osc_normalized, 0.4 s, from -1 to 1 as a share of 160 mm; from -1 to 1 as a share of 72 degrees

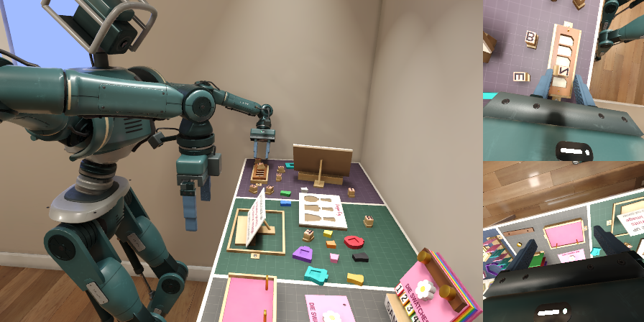R 376 -339 1051, 0 0 -100, 0 100 0, 110. L 458 485 878, -4 -53 -85, -100 4 2, 41. Base. Camera 523 -904 1364, -10 93 -34, 99 11 0

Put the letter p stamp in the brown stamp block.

[0.000, 0.000, 0.000, 0.000, 0.000, 0.000, -1.00, -0.053, 0.343, 0.000, 0.314, -0.030, -0.092, 0.26, 0.000, 0.000, 0.000]
